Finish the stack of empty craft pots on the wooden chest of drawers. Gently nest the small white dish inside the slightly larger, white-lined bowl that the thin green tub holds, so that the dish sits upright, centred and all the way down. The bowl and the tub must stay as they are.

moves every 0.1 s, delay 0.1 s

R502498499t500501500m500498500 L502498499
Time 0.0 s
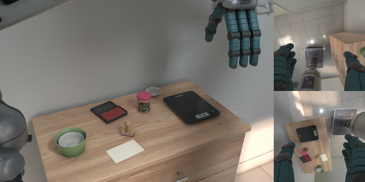C530 R577597485501600499524499403202t500381732i537616735m500616735r463616735e668485426 L442613330500600500475500597202t500620732i537383734m500383734r463383734e543494294

Rt500492496
Rt500512505m500488504
Rt500517507m500488504
R501499499t500517507m500488504
Rt500518506m500488503
Rt500518505m500488503
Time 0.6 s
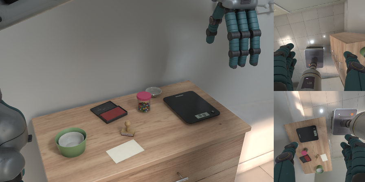C530 R577597485501600499524499403183t500393737i537616735m500604738r463616735e668485426 L442613330500600500475500597202t500620732i537383734m500383734r463383734e543494294

R502498499t500518505m500488503
Rt500518504m500488502
Rt500518504m500488502
Rt500518503m500488502
Rt500519502m500488501
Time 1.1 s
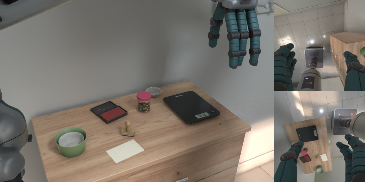C530 R577597485501600499524499403142t500417743i537616735m500586742r463616735e668485426 L442613330500600500476500597202t500620732i537383734m500383734r463383734e543494294

Rt500519502m500488501
Rt500519501m500488501
Rt500519500m500488500
R502498499t500517500m500488500
R503497498t500513499m500488500
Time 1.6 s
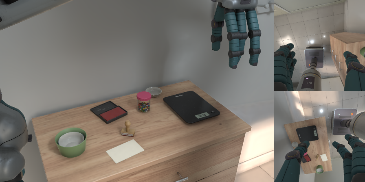C530 R577597485501600499524499403097t500443746i537616735m500569744r463616735e668485426 L442613330500600500476500597202t500620732i537383734m500383734r463383734e543494294

Rt500510499m500488500
Rm500488499
R502498499t500505499m500488499
Rt500505499m500488499
Rt500504499m500488499
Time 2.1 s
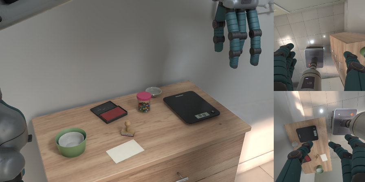C530 R577597485501600499524499403065t500457745i537616735m500551743r463616735e669485426 L442613330500600500476500597202t500620732i537383734m500383734r463383734e543494294

R499500502500501500500t500505498m500490498
R496502506500502501500t500505498m500493498
R491505512499504501500t500505498m500495498
R487508519498507501500t500506498m500496498
R482511525497511502500t500506497m500496498
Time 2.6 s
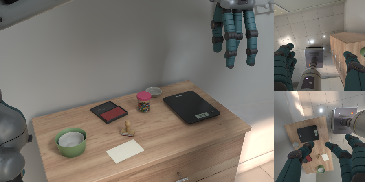C530 R575598488500600498521498402045t500464743i537616735m500537741r463616735e665484429 L442613330500600500476500597202t500620732i537383734m500383734r463383734e543494294

R479513530498514502500t500506497m500496498
R478515531498516503500t500506497m500496498 L501498499
R478515530498517503500t500507497m500496498
R480515529498518503500t500507496m500496498
R481515528498518503500t500507496m500496498
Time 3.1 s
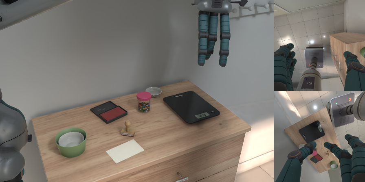C530 R562608505496599489491489401028t500474738i537616735m500531737r463616735e640479444 L442613331500600500476500597202t500620732i537383734m500383734r463383734e543494294

R482516528499518504500t500506496m500496498
R482516526499517504500t500506496m500497498e472504518
R484516524499517503500t500505497e475506518
R485515523499516503500e484510520
R486516522499516503500e492515522
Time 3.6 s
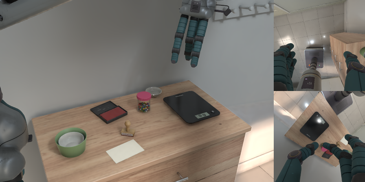C530 R552616518488598485462481409015t500483733i537616735m500526735r463616735e628482454 L442613331500600500476500597202t500620732i537383734m500383734r463383734e543494294

R486518523499517503500
R485521523499518503500
R485522523498518503500
R486524522498518503500
R487527521498518503500
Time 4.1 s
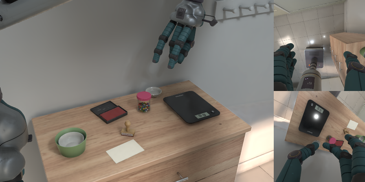C530 R543628532479596484436474428014t500484732i537616735m500526735r463616735e625494468 L442613330500600500476500597202t500620732i537383734m500383734r463383734e543494294

R487530520498518503500
R488533519498518503500
R490537517498517503500e496526521
R492540514498516503500
R494539510499514502500
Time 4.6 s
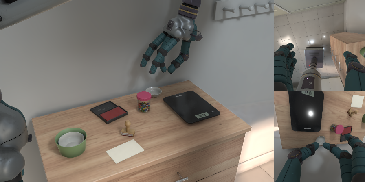C530 R535646543471594485417467455014t500484732i537616735m500526735r463616735e624508481 L442613331500600500476500597202t500620732i537383734m500383734r463383734e543494294

R498533506500509502500
R500523501501504501500
R502514499
R500506498
R501502498
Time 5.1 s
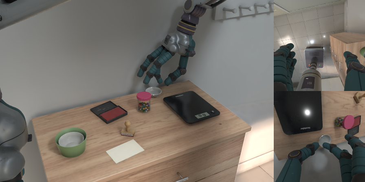C530 R533662547467593487412464468014t500484732i537616735m500526735r463616735e624519488 L442613331500600500476500597202t500620732i537383734m500383734r463383734e543494294

hold
hold
hold
R501502501
R500507502
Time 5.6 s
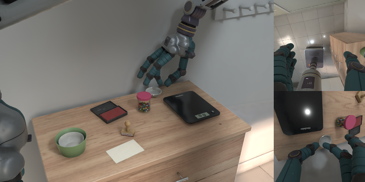C530 R533663547467593488412465467014t500484732i537616735m500526735r463616735e624519488 L442613331500600500476500597202t500620732i537383734m500383734r463383734e543494294

R499513503500500501500
R498517503e495515509
R497516500
R494511498
R495506497
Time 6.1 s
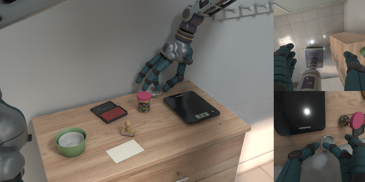C530 R531672548466593487413464468014t500484732i537616735m500526735r463616735e623525492 L442613331500600500476500597202t500620732i537383734m500383734r463383734e543494294

R494502496
hold
Rt500499500
hold
Rt500498500
Rt500497500m500495501
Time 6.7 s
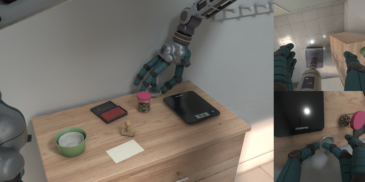C530 R529673547466593488413464468012t500485732i537616735m500526735r463616735e621526492 L442613330500600500476500597202t500620732i537383734m500383734r463383734e543494294

Rm500491498
Rt500496501m500490497
Rt500496502m500489496
Rt500496503m500491497
Rt500497504m500492498
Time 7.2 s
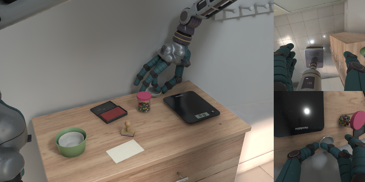C530 R529673547466593487413464467002t500484731i537616735m500515732r463616735e621526492 L442613330500600500475500597202t500620732i537383734m500383734r463383734e543494294

Rt500498503m500492497
Rt500499503m500491497
Rt500499501m500490495
Rt500499500
Rt500498498m500490495
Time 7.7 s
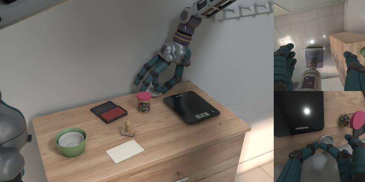C530 R529673547466593488413464467000t500485733i537616735m500512732r463616735e621526492 L442613330500600500476500597202t500620732i537383734m500383734r463383734e543494294

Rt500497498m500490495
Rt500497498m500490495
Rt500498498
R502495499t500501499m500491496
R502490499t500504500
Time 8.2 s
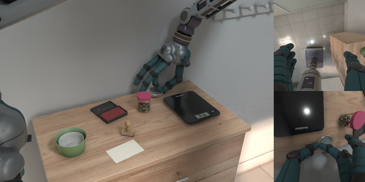C530 R529673547466593487413464467000t500481730i537616735m500508730r463616735e621526492 L442613330500600500476500597202t500620732i537383734m500383734r463383734e543494294

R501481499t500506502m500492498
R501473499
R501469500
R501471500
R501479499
